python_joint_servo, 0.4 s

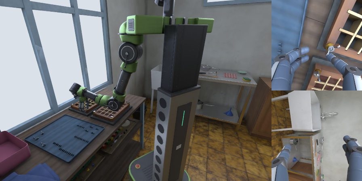R joints 48 2 131 0 -100 0, 432 -610 306, 65 -71 -28, 18 -21 96, 126, tips 0 -75 146, 12 74 147, -12 74 147. L joints 41 13 93 41 -100 104, 479 474 83, 0 0 -100, 71 -70 0, 41, tips 0 32 146, 12 -27 147, -12 -27 147. Torso joints 620. Base. Camera -654 619 721, 79 -46 -40, -51 -86 -1
right.servo_j([0.839, 0.041, 2.288, 0.006, -1.737, -0.002])
right.gripper.move(0.126)
right.move_thumb(0.000, -0.075, 0.146)
right.move_index(0.012, 0.074, 0.147)
right.move_middle(-0.012, 0.074, 0.147)
left.servo_j([0.719, 0.230, 1.630, 0.709, -1.742, 1.814])
left.gripper.move(0.041)
left.move_thumb(0.000, 0.032, 0.146)
left.move_index(0.012, -0.027, 0.147)
left.move_middle(-0.012, -0.027, 0.147)
torso.move(0.620)
base.move(0.000, 0.000, 0.000)

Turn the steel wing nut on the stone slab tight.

right.servo_j([0.837, 0.043, 2.285, 0.003, -1.736, 0.000])
left.servo_j([0.693, 0.333, 1.483, 0.698, -1.694, 1.805])
left.gripper.move(0.038)
left.move_thumb(0.000, 0.027, 0.146)
base.move(0.000, 0.000, 0.001)
